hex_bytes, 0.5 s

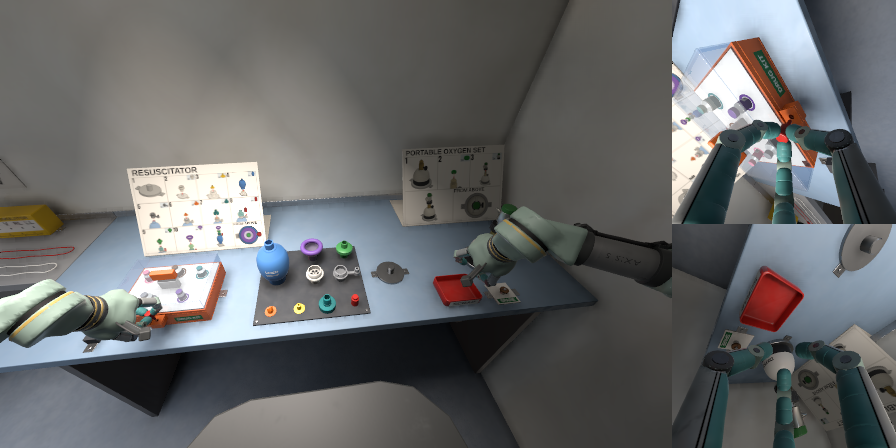R 358 473 413, 15 86 48, -19 -45 87, 31, tips 0 -24 147, 20 12 146, -20 12 147. L -455 535 307, -5 87 49, 10 49 -87, 9, tips 0 11 144, 12 -6 145, -12 -6 145. Base. Camera 619, 0 63 77, 100 0 0

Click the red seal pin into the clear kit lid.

800800800800800800C7C8008008008008008008008008008017F185676C7F480AD5D800800800800800800800800800800800800
